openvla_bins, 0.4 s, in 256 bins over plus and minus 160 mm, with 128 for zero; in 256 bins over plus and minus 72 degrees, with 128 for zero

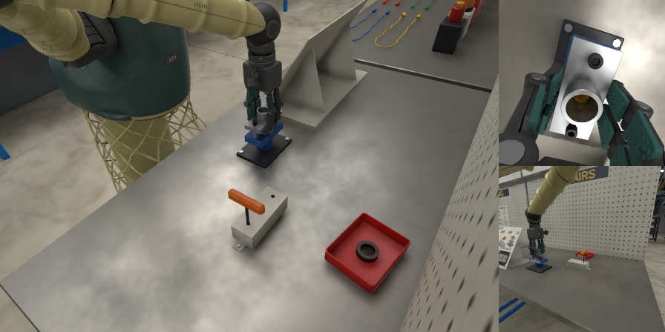R 38 -135 862, 6 74 67, -80 -37 47, 48. Base. Camera 1458, -6 -74 -67

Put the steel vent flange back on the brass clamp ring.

128 129 128 128 128 128 144 128 128 128
